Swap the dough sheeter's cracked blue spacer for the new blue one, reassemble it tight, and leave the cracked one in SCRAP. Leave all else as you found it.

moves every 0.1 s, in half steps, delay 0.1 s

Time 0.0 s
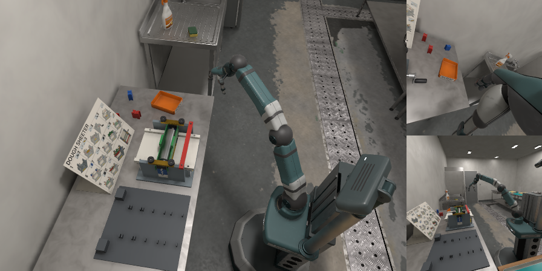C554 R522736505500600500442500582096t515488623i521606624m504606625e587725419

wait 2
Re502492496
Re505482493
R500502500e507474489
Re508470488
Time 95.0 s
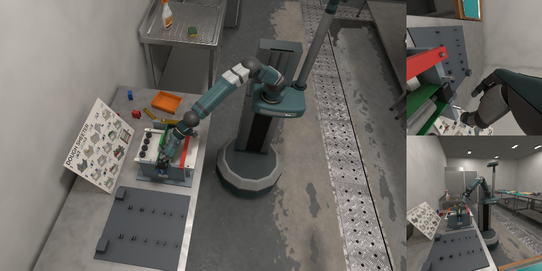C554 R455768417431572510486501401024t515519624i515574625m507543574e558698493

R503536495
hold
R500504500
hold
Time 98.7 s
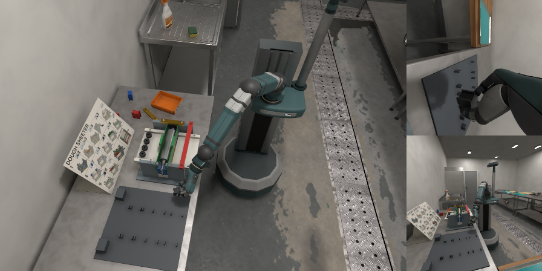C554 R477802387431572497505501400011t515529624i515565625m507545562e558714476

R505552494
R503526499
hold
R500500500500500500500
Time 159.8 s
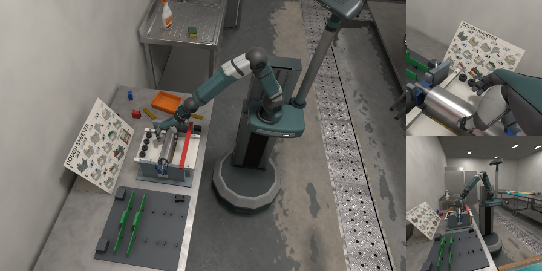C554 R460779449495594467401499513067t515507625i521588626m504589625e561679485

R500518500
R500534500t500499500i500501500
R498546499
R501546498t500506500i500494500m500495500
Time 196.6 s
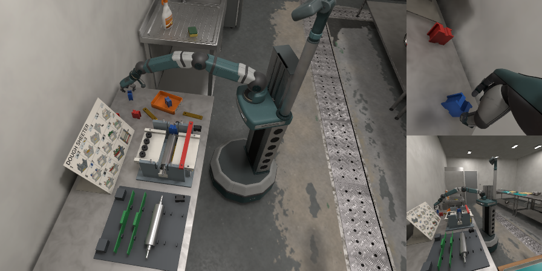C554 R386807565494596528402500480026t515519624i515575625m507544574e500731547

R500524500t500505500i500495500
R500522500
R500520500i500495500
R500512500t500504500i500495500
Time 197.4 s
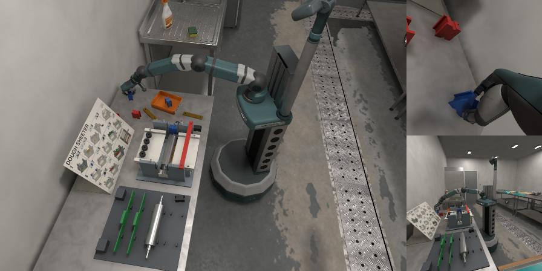C554 R385814565494596529402500479015t515525624i515567626m507544574e499735547

Rt500499500i500497500
R501500499504494499500t500503499i501496499
R501502499510488502500t500508498i501492497m500500497
R503502497514484504500t501512497i502490497
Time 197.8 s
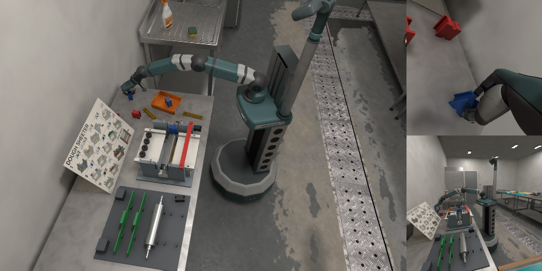C554 R385814565493595530403500477013t515526625i515564626m507544574e499735547

R503502497515482505500i501491497m500500497
R503502497518480505500m500500497
R503502497519480507500m500500497
R503502497518480508500m500500497
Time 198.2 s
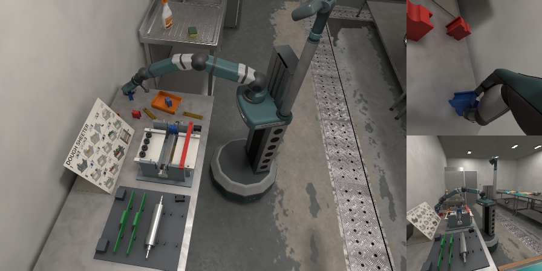C554 R386814565487592538406500467011t515528624i516563625m507544571e500731546

R503502497518482508500
R501502499515486508500i502490498m500500497
R501502499511490506500
hold
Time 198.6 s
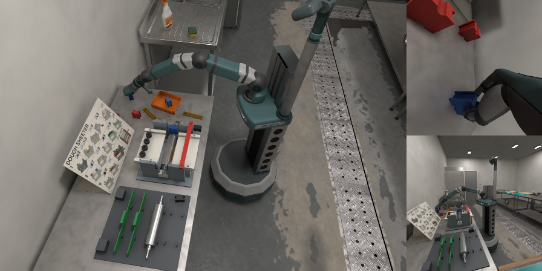C554 R386814565477585547411501454011t515528624i515564625m507544568e501728545

Ri501490497m500500497
hold
hold
Rt500505499i501495499
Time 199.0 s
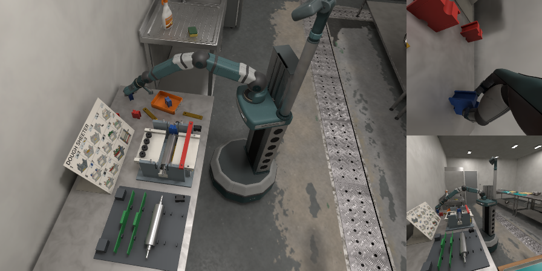C554 R386814565473583549412500452011t516528624i515563625m507544564e501727545

Rt500501500i501500500m500500502
Rt500498500i500502500
Rt500496500i500504500
Rt500490500i500511500m500500502
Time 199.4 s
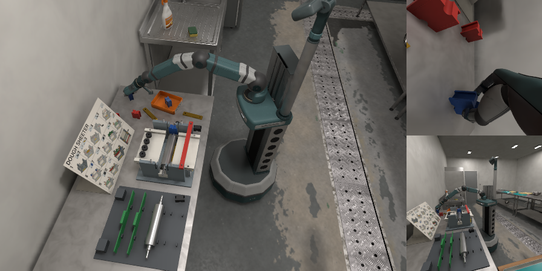C554 R386814565473583549412500452013t515527624i516565626m507544565e501727545

Rt500490500m500500505
Rt500495500i500507500m499500506
Rm499500506
hold
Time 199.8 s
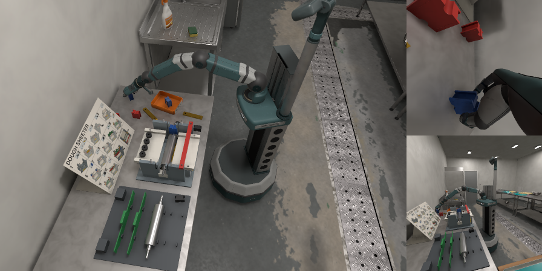C554 R386814565473583549412500452027t515518624i516575626m506544571e501728545

Rm500500503
R499498501500500497500
R495494507497502494500
R492492510496504493500
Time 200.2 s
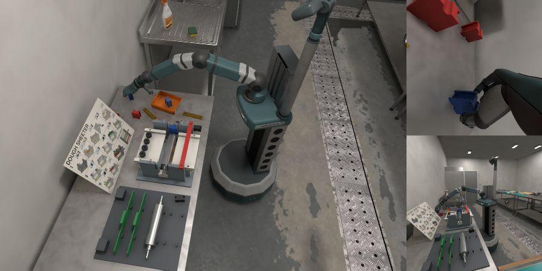C554 R386814565474583549412501452027t515518624i516575626m506544574e501728545

R492492510496504490500
R492494510495504488500t500505500i500494500
R492492510495506491500
R497496508496504493500
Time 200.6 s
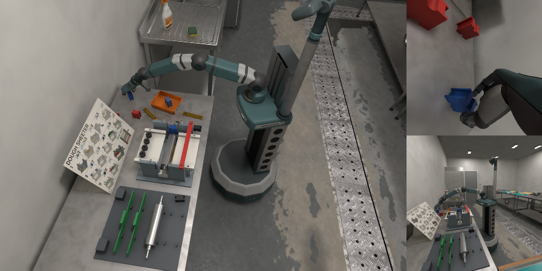C554 R384812567482586547411506455023t515520624i516573626m506544574e500732546

R498496504t500504500i500494499
Ri500494500
Rt500503500
Rt500504500i500496500
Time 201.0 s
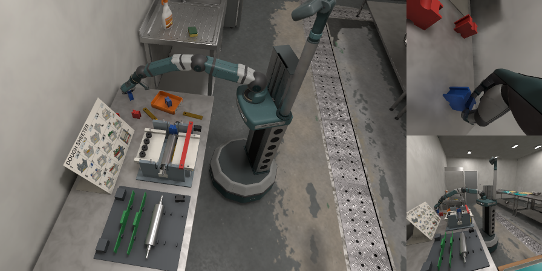C554 R384812568485587546411508456016t516525624i516566625m506544574e499734546

Ri500495500
Rt500499500i500496500
Rt500505499i500494498m500500499
Rt500511497i501489496m500500497
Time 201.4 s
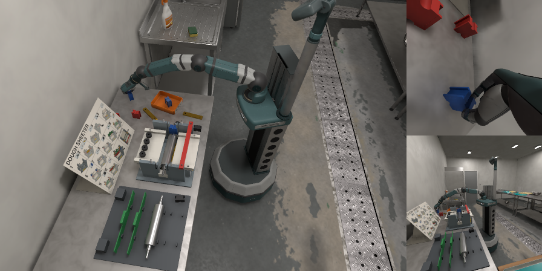C554 R384812568485587546411508456014t515525625i516563626m506544574e499734546

Rt501517496i502486495
Rm500500497
R500492500t501516496i502486496m500500497
R500480500i502485495m500500497
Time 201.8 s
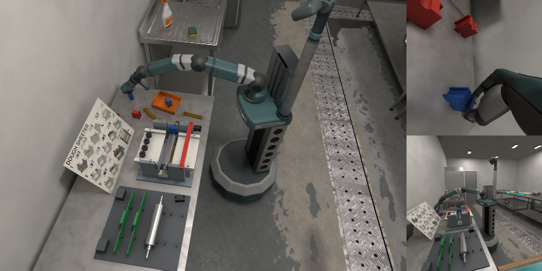C554 R384812568485587546411508456012t515527624i515562625m506544571e499734546

R500462500m500500497
R501442499
R505420493m500500497
R506404486500498500500
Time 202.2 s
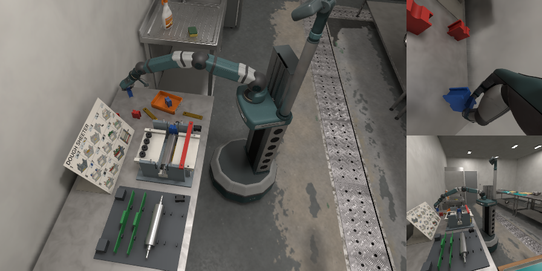C554 R384803567485587546411508456011t515527624i515562625m506544568e500730546

R511396476500496500500
R516398467500494500500m500500497
R521402454500494500500
R527412443500492500500
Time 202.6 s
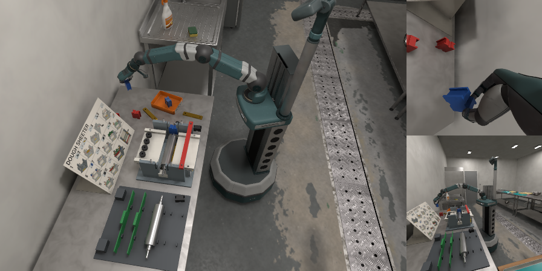C554 R387782562483587546412507453012t515527624i515562625m506544565e505718544

R532424431501490499500m500501498
R537438421501488499500
R540452413500486500500
R543464407500486500500
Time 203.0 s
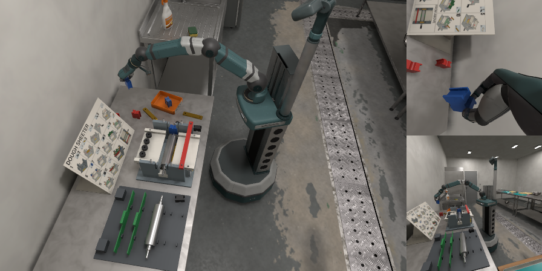C554 R393767547479587545416508446012t515527624i515562625m507545563e513704538

R545474403500484500500
R545486400501484499500
R546494399499484499500
R546498399499484499500
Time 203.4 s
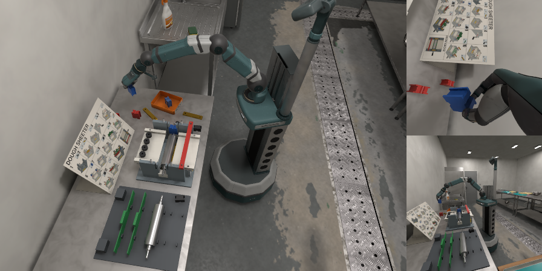C554 R403762527474586543423508437012t515527624i515562625m507545562e522694531

R546498399500482500500
R546498399500482500500
R548500398500482500500
R548500398499482499500
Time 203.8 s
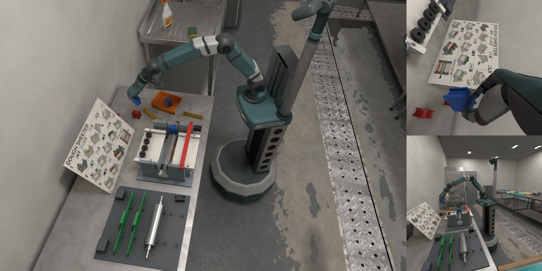C554 R412762506468586539432508427012t515527624i515562625m507545562e529688525

R548500398500482497500
R546498399500480500500
R546500399500480500500
R548500398500480500500
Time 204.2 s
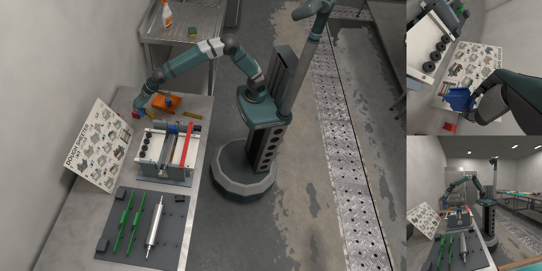C554 R421762485463586535442508419012t515527624i515562625m507545562e534686519

R548500398500482500500
R548500398500482500500
R548500398500480500500
R548498398500480500500
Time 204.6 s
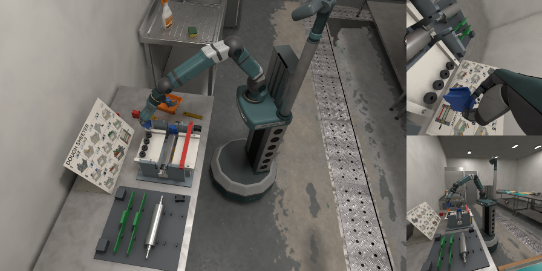C554 R431762464459586529454508411012t515527624i515562625m507545562e538685513

R548500398500482500500
R549500399500482500500
R549500399500482500500
R548498398500480500500
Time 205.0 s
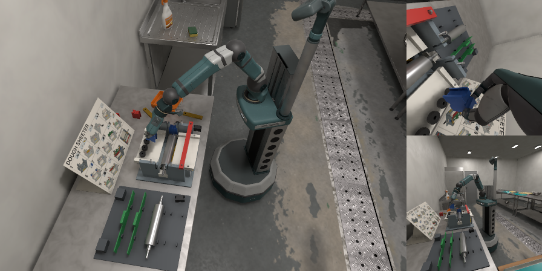C554 R440762443455586524467508406012t515527624i515562625m507545562e540685507

R547498400500482500500
R546500402499482501500
R541504414499484501500
R534510434500488500500
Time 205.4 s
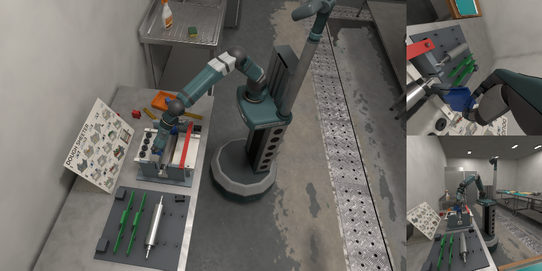C554 R448762425452586518478508403012t515527624i515562625m507545562e541688500

R522520459
R511534479
R503534494
R501518499499500501500
